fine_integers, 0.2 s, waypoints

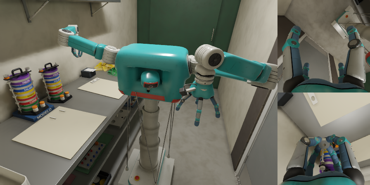R -177 -711 318, 0 0 -100, 98 21 0, 21, tips 0 -16 123, 17 0 123, 0 19 123, -17 0 123. L 407 278 341, 0 0 -100, 0 -100 0, 126, tips 0 73 123, 73 0 123, 0 -73 123, -73 0 123. Base. Camera 959 226 696, -83 -28 -47, -32 95 0
-17736,-71071,31827,19712,24437,58,2073,0,-1555,12318,1695,0,12316,0,1858,12307,-1726,0,12284,40730,27813,34051,31416,-18,-16,12610,0,7272,12312,7280,0,12308,0,-7276,12310,-7279,0,12309,0,0,0

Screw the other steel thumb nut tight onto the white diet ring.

-14798,-73153,33929,19469,24605,57,682,0,-108,11505,-363,0,11121,0,-242,11198,259,0,11188,40783,27802,34032,31424,-12,-13,12610,0,7273,12312,7280,0,12308,0,-7277,12310,-7280,0,12308,42,-1,-2
